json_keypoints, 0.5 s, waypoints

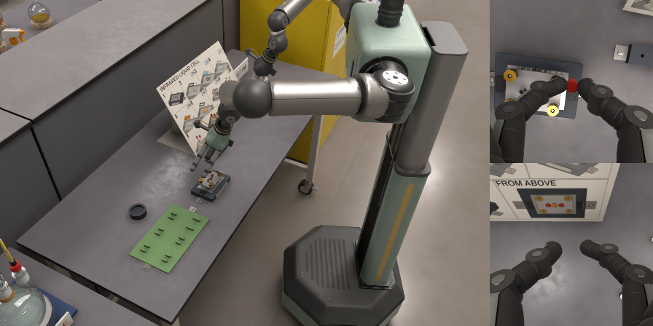R 452 -373 142, 42 -16 -89, -36 -93 0, 17, tips 0 -18 145, 23 103 129, 0 16 146, -23 102 130. L 572 43 101, 32 -12 -94, -33 -94 0, 8, tips 0 15 145, 23 -90 139, 0 -11 147, -23 -89 139. Base. Camera 368 1210 1146, 5 -74 -67, -100 -7 0
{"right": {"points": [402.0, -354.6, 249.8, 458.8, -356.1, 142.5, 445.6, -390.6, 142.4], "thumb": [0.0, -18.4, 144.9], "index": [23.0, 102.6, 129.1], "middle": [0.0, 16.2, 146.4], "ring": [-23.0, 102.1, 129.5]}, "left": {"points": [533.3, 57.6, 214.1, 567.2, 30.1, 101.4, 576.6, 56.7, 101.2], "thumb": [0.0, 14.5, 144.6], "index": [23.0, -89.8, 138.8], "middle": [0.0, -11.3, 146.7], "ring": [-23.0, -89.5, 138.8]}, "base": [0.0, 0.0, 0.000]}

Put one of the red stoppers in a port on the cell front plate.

{"right": {"points": [401.9, -354.8, 249.7, 458.7, -356.3, 142.4, 445.5, -390.9, 142.3], "thumb": [0.0, -18.8, 144.7], "index": [23.0, 102.5, 129.1], "middle": [0.0, 16.0, 146.4], "ring": [-23.0, 102.0, 129.6]}, "left": {"points": [533.1, 119.7, 197.9, 570.1, 100.3, 85.0, 575.0, 119.7, 85.0], "thumb": [0.0, 11.6, 143.6], "index": [23.0, -89.5, 139.1], "middle": [0.0, -5.9, 144.4], "ring": [-23.0, -89.3, 138.7]}, "base": [0.1, 0.1, 0.000]}
